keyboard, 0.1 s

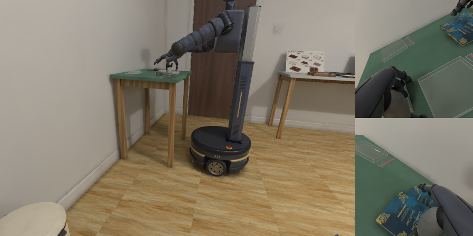R -142 122 1890, -14 96 -23, -99 -14 0, 96, tips 15 0 125, 24 128 112, 4 133 118, -15 130 111, -34 111 98. L -45 134 1606, 0 98 21, 99 3 -13, 44, tips 15 -6 124, 15 -88 126, 6 -44 74, -10 -40 66, -21 -39 60. Base. Camera 956, 1 34 94, 100 -4 0

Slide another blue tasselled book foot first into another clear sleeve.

R> little 0 2 -2
